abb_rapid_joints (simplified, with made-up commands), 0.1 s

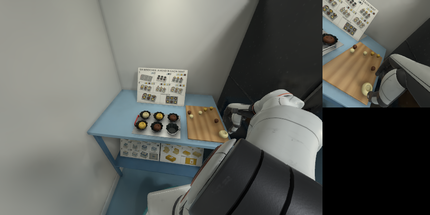R joints 59 -16 122 18 58 -73, 373 -314 964, 1 2 -100, 95 -30 0, 40, tips 21 24 176, 21 109 177, 9 62 105, -14 57 94, -31 55 84. Torso joints 363. Base. Head -10 39. Camera 24 140 1441, 76 -14 -63, -17 -98 0
MoveAbsJ [59.2,-15.6,122.3,17.7,57.7,-73.5], v10, fine, tool0;
g_MoveTo 40.2;
Set_thumb [21.2,23.9,176.3];
Set_index [21.2,109.0,177.4];
Set_middle [9.1,61.9,105.0];
Set_ring [-13.9,56.7,93.9];
Set_little [-30.5,55.2,84.4];
Set_torso [363.4];
Set_base [0.0,0.0,0.0];
Set_head [-10.0,39.0];

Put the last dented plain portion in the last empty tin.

MoveAbsJ [59.0,-15.8,122.4,16.8,56.8,-72.6], v40, fine, tool0;
g_MoveTo 40.4;
Set_thumb [21.3,23.7,176.3];
Set_middle [9.1,62.0,104.7];
Set_little [-30.2,55.2,84.1];
